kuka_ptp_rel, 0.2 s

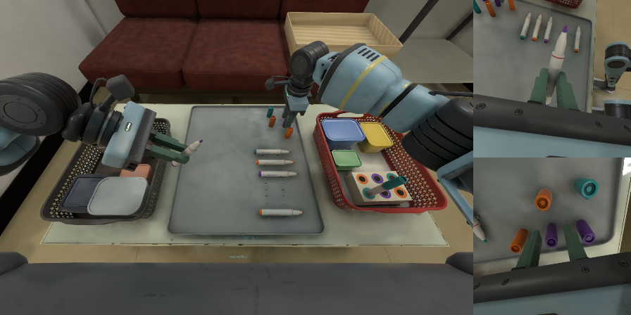R joints 124 22 -81 62 77 -88 -52, 718 -183 38, -1 -1 -100, 100 1 -1, 36. L joints 114 62 -66 129 104 -55 -30, 485 115 179, 2 -75 -67, -100 -2 -1, 15. Torso joints 28. Base. Head 0 60. Camera 310 0 468, 50 0 -87, 0 -100 0

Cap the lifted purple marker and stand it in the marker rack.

R: PTP_REL {A1 -0.37, A2 -0.13, A3 -0.04, A4 -0.32, A5 -0.16, A6 0.31, A7 -0.17}
R: GRIP(0.0)
L: GRIP(0.0)
